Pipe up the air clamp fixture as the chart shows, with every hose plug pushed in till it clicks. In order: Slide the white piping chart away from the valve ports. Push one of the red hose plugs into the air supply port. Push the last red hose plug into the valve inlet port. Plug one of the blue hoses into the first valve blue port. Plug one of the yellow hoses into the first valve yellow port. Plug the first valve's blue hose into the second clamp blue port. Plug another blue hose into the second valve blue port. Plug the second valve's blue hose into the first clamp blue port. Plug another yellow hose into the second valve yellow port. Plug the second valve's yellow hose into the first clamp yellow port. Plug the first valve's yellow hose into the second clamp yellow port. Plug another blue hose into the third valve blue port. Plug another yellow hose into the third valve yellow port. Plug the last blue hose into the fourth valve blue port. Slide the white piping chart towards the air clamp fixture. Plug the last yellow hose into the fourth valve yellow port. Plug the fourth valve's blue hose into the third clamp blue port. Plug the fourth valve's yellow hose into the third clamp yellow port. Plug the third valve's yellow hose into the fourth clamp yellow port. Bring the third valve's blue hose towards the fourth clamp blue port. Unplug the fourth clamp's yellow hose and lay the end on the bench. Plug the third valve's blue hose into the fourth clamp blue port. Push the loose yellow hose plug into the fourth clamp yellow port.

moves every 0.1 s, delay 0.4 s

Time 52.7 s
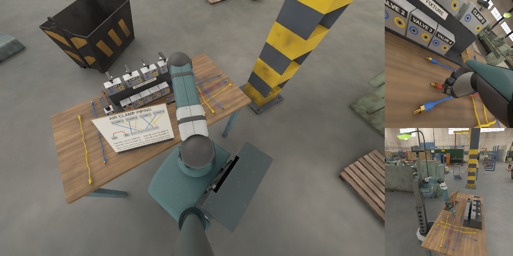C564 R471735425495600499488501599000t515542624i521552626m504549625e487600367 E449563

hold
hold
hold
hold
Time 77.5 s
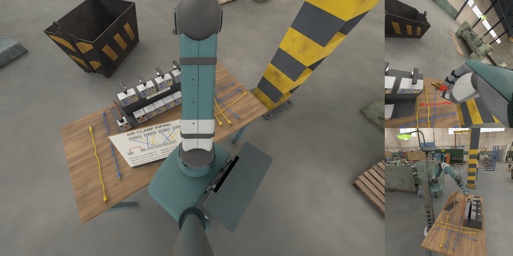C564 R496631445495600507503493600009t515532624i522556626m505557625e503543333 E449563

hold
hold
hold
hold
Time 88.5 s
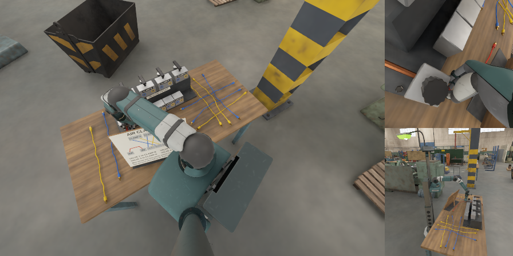C564 R381733363453585474583552520008t509536623i518558627m503560627e433610333 E449563

hold
R495498503
hold
hold
R497498501
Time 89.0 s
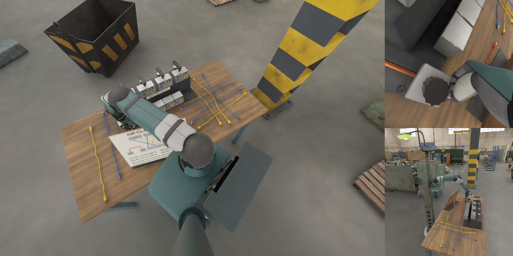C564 R381733363453584474583552520009t509535623i517558627m503560627e433610333 E449563

R499499500500500500500
R500499498
R501500497
R501500497i503478491
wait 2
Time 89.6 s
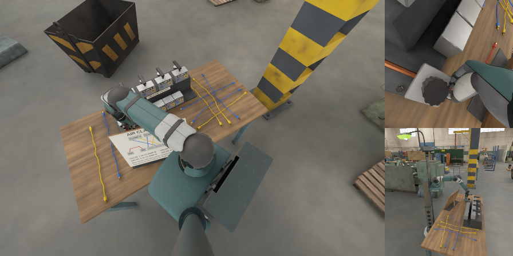C564 R381733363453585474583552520009t509535624i517558627m503559626e433609332 E449563

R500500500500500500500
hold
hold
hold
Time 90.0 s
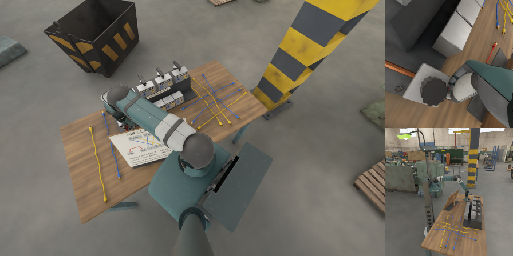C564 R382733362453584474583552521009t510534624i516557626m504557626e433609332 E449563

R500500500
hold
hold
hold
Ri503479492
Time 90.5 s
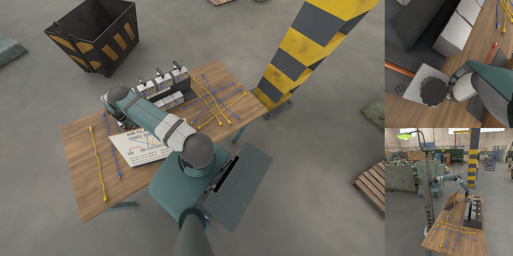C564 R382733363453584474583552521009t510533624i517557626m504557626e433609333 E449563

Rt506516495i503486495m500496497
Rt505502499i504501498m500505499
Rt505493500i504511499m500510499
Rt505491501i502512499m500511500
Rt504491500i501511499
Rt501496500i500504500m500503500
hold
R501498500t499501500m500499500
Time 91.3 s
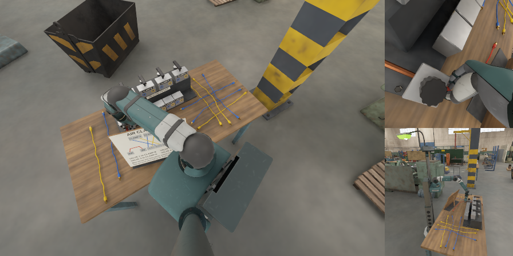C564 R382733363453584474583552521018t514530624i521562625m504564625e433609333 E449563

R506491498i500499500
R513483495500501500500
R522475487
R530471481499502499500
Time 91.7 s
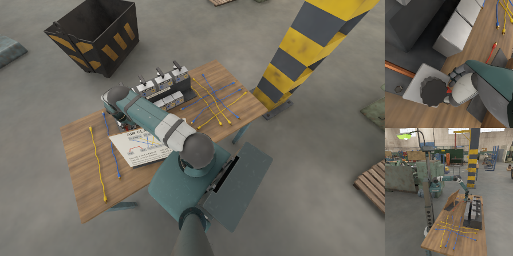C564 R382733363453584474583552521029t516525624i521569625m504569625e434609333 E449563

R542475482498507496500
R553484487497514492500
R559493494496521490500
R561499500495524488500
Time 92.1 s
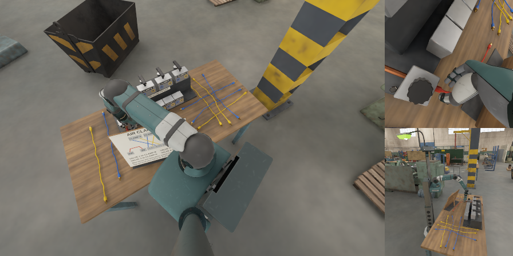C564 R388726359453584475583552520028t515525624i521569625m504568625e436593332 E449563

R562503503495526487500
R561504503495528486500
R560503502495529486500
R559503502496529486500
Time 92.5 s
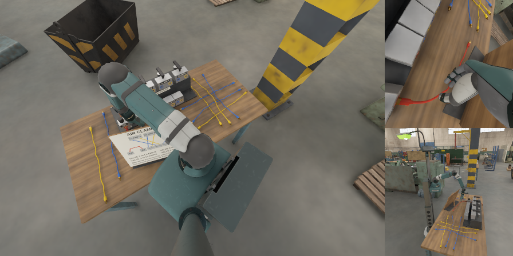C564 R410720355457588482590544498028t515525624i521569625m504568625e442583335 E449563

R558503502496529486500
R557505502495529485500
R554507503495528486500
R548512503495526487500
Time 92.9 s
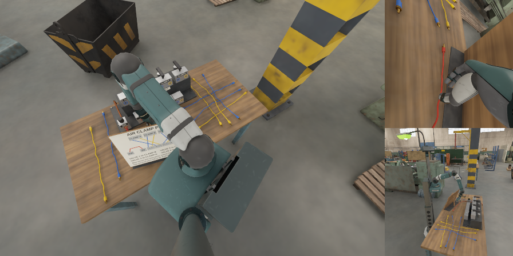C564 R437721358469595491588525460028t515525624i521569625m504568625e452583345 E449563

R535519502496520490500
R521526500498512493500
R509524499499506497500
R502518499
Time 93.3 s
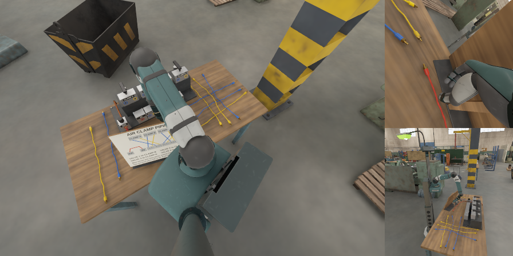C564 R461724360485599495568506427028t515525624i521569625m504568625e464588355 E449563

R499509500
hold
hold
hold
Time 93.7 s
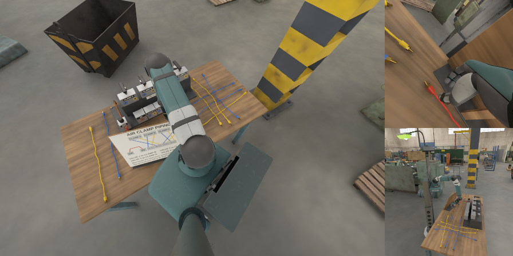C564 R470733360492599493555499417028t515525624i521569625m504568625e467598360 E449563

hold
R501507501
R503514502500501500500
R503520502
R503521502500501500500
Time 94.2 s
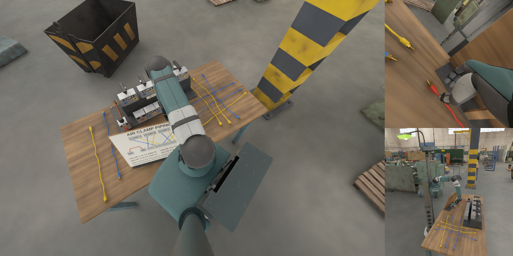C564 R469734360492599494555499417028t515525624i521569625m504568625e467598360 E449563

R502519501
R501514500
R500507500
hold
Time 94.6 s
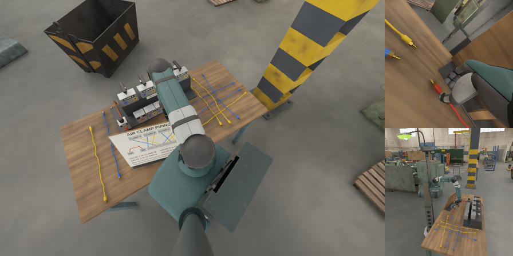C564 R470741361492599493554499416028t515525624i521569625m504568625e468605361 E449563

hold
Rt500504500i500496500m500495500
hold
Rt500504500i500495500m500495500
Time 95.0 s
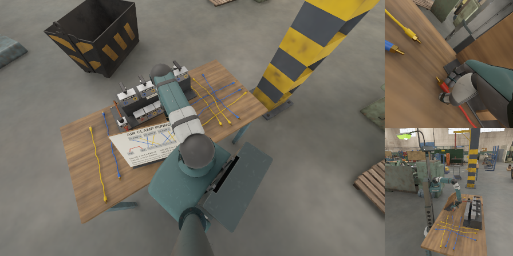C564 R471745361492599493554499416028t515525624i521568625m504568625e468609362 E449563

Rt500504500i500495500m500495500
Rt500504500i500495500m500495500
R500503501501500500500i500494500m500495500
Rt500503500i500493499m500494499
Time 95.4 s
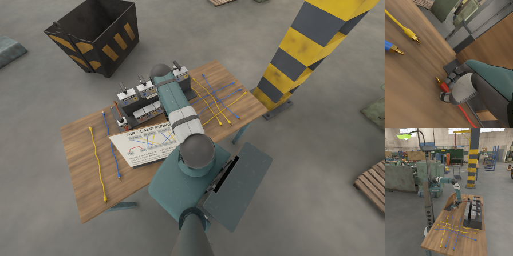C564 R471745361492599493554498416022t515528624i521567625m504564625e468609362 E449563

R499503502t500504500i500493499m500495500
Ri500492499m500495500
Rt499500500i500498500m501500500
Rt500510497i499492497m501496498
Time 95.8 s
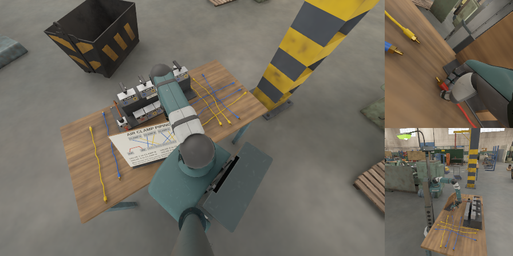C564 R471745361493600493553498415013t515532624i521564626m504558625e467609362 E449563

Rt501519494i499486495m501493497
Rt502525490i499482493m500491496
hold
R500497501
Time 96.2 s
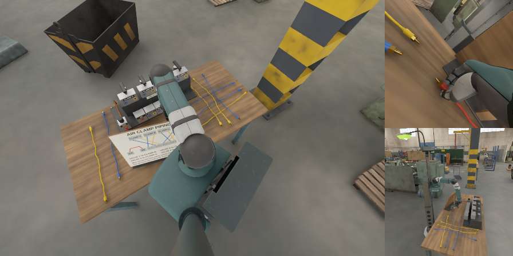C564 R470745361493600493553498415011t515533625i521561626m504556625e467609362 E449563

R500487501
R498473500500497502500
R493460499501493505500
R486463498502486509500
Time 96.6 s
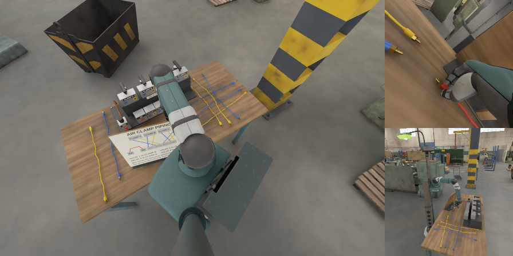C564 R471744361492600494554499416008t515534624i522559625m504555625e468608362 E449563

R478478497502478514500
R473493496502472516500
R471499496503471517500
R471500497504470517500
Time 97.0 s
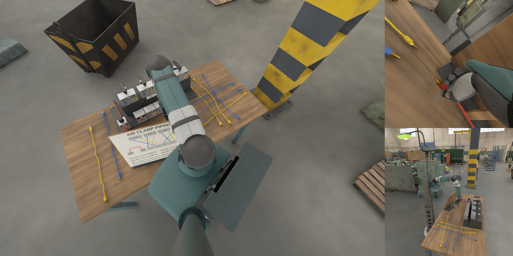C564 R467731361486599494562505422008t515534624i522559625m504555626e466593359 E449563

R471500497503470516500
R471500497503469515500
R471501498504469514500
R471501498504469514500
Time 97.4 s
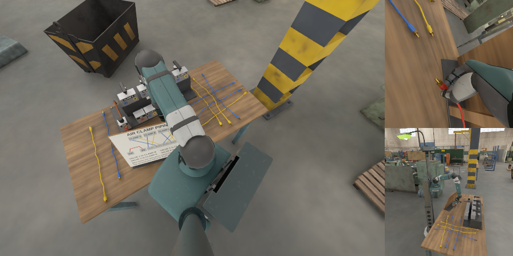C564 R455729359466593488585525453008t514534624i522559625m504555626e460588353 E449563

R471500497505469513500
R471500498505469513500
R471500498505470511500
R473502502505474509500
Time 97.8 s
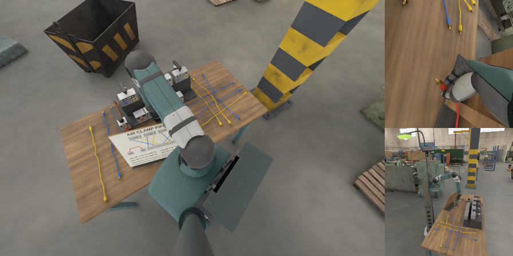C564 R441729357456586474589544495008t514534624i522559625m504555626e454586348 E449563

R475507507504480507500
R481510511503487505500
R487511512
R493508510
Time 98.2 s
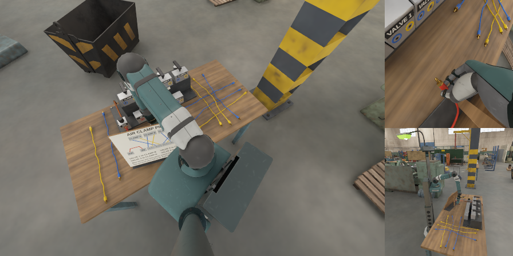C564 R429729355456581460575557534008t514534624i522559625m504555626e449585344 E449563

hold
hold
hold
hold
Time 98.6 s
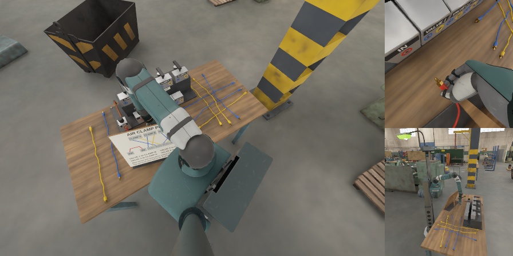C564 R423734359458580457568559544008t514534624i522559625m504555626e448591344 E449563

R497500505
R493500510499499500500
R490500515499498499500
R488500518
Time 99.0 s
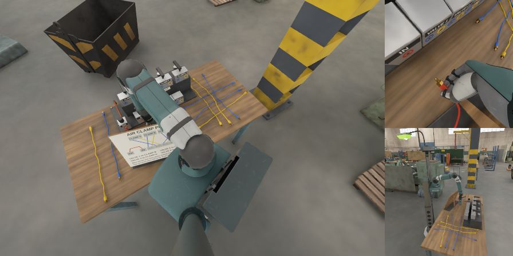C564 R423734359458580458568559544008t514534624i522559625m504555626e448591345 E449563

R487499520499499500500
R487499520499499500500
R489500518499499500500
R490500516499499500500
